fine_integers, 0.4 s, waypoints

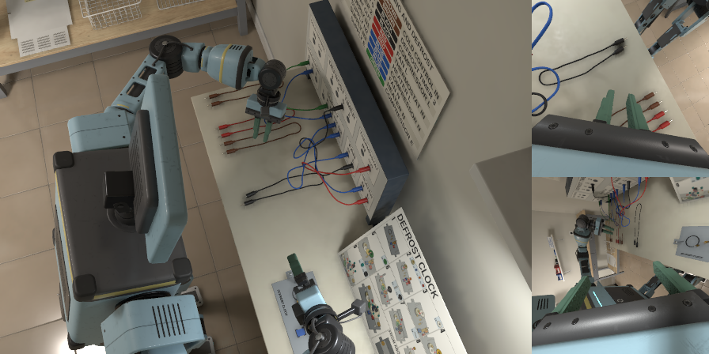R 407 -232 388, 2 84 -55, 23 -54 -81, 110. L 457 288 122, -31 -40 -86, -78 62 -1, 23. Base. Camera 257 -527 1623, 10 41 -91, 96 -29 -2
40665,-23184,38797,-21399,-2398,-1534,11000,45659,28806,12227,11509,-23825,3205,2273,0,0,0

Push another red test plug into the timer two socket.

40658,-23187,38773,-21399,-2402,-1536,11000,40875,35700,7731,3920,-25927,1046,2273,26,-4,0
